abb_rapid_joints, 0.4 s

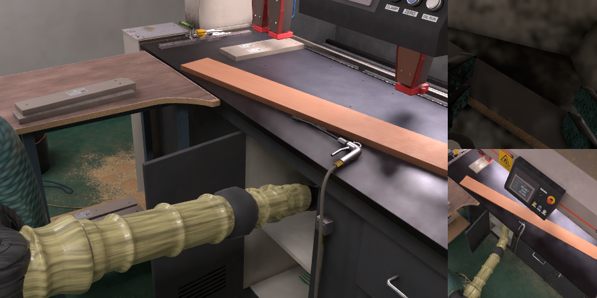R joints 79 -8 50 29 37 39 -79, 1150 61 42, 89 -16 -43, -16 -99 4, 98. Torso joints 393. Camera 86 -926 1005, 44 77 -47, 87 -50 0
MoveAbsJ [79.2,-8.2,50.0,29.3,37.3,39.1,-79.4], vmax, fine, tool0;
g_MoveTo 97.7;
Set_torso [392.8];

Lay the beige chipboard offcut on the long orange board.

MoveAbsJ [80.1,-7.9,49.6,32.8,36.3,41.3,-76.9], vmax, fine, tool0;
g_MoveTo 97.6;
